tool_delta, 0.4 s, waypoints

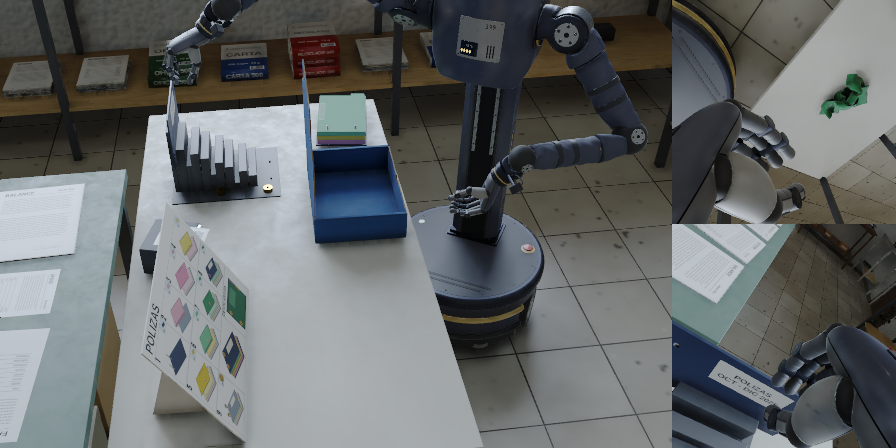R -406 957 1810, -12 99 -7, -99 -13 -9, 18, tips 15 30 124, 21 63 125, 4 63 125, -13 64 122, -28 66 110. L 301 1309 1736, -97 21 9, -21 -98 2, 24, tips 15 -28 124, 21 -66 125, 4 -66 125, -12 -67 122, -28 -69 109. Base. Camera 2046, -1 62 78, 100 2 0

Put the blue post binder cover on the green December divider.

R515533513495505499501t500500500i500500500m500500500 L500500500500500500501t500500500i500500500m500500500r500500500l500500500 B500500500
